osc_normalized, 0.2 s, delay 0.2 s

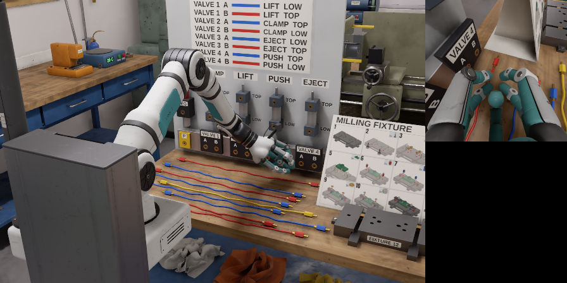R 745 -144 70, 26 -74 -62, -72 28 -64, 24, tips 0 -25 147, 23 -7 147, 8 12 147, 12 -17 93, -14 -4 147. Base. Camera -719 -664 799, 81 45 -38, 47 -88 -3

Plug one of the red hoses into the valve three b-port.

[-0.004, -0.003, -0.006, 0.001, -0.004, -0.004, 0.70, 0.000, 0.000, 0.000, 0.000, 0.000, 0.000, 0.000, 0.000, 0.000, 0.000, 0.000, 0.000, 0.000, 0.000, 0.000, 0.000, 0.000, 0.000]
